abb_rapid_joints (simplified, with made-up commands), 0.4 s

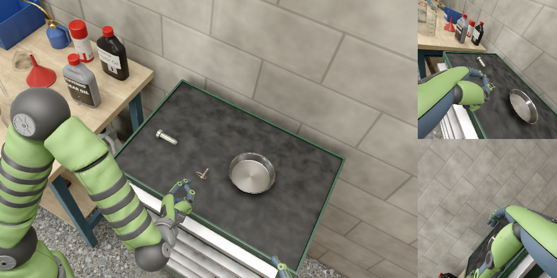R joints -17 20 -15 119 -76 -56 119, 578 -1 256, -15 98 -11, 99 16 6, 118, tips 15 -28 141, 23 110 144, 6 110 144. L joints -4 21 24 134 93 -84 37, 546 247 104, 80 19 -57, 32 -93 15, 0, tips 35 -91 108, 30 -119 144, 5 -30 67. Torso joints 467. Camera 400 -144 1031, 20 53 -82, 96 -26 7
T_ROB_R: MoveAbsJ [-17.4,19.6,-14.6,118.5,-76.2,-56.0,119.5], v10, fine, tool0;
T_ROB_R: g_MoveTo 118.1;
T_ROB_R: Set_thumb [15.1,-27.7,140.8];
T_ROB_R: Set_index [23.2,110.2,143.8];
T_ROB_R: Set_middle [6.2,110.4,143.8];
T_ROB_L: MoveAbsJ [-4.3,21.1,24.1,134.4,92.6,-83.6,37.2], v10, fine, tool0;
T_ROB_L: g_MoveTo 0.0;
T_ROB_L: Set_thumb [35.0,-91.4,107.8];
T_ROB_L: Set_index [29.5,-119.4,143.6];
T_ROB_L: Set_middle [5.4,-29.8,67.4];
Set_torso [466.8];

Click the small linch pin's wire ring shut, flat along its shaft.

T_ROB_L: MoveAbsJ [-9.5,33.5,21.1,122.5,101.7,-97.6,45.3], v150, fine, tool0;
T_ROB_L: Set_thumb [35.0,-91.3,107.8];
T_ROB_L: Set_index [29.6,-118.9,143.9];
T_ROB_L: Set_middle [5.4,-30.0,67.7];
